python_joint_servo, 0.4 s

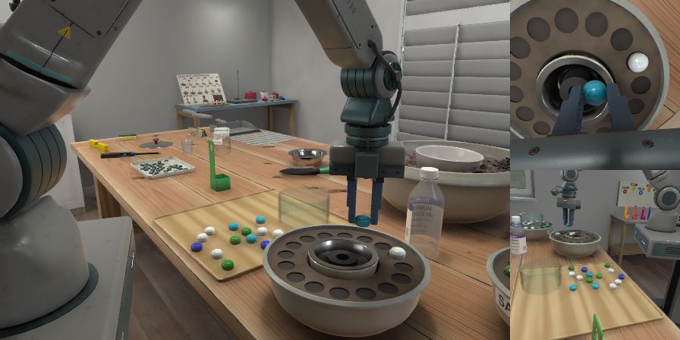R joints 9 33 23 107 -18 43 -38, 544 73 155, 1 0 -100, 88 -48 0, 24. Torso joints 436. Camera 235 -447 398, 23 94 -27, 97 -25 -2
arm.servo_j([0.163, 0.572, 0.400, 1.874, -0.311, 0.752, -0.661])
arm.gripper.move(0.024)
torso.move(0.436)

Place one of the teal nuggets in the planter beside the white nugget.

arm.servo_j([0.223, 0.717, 0.356, 1.746, -0.345, 0.735, -0.751])
arm.gripper.move(0.000)
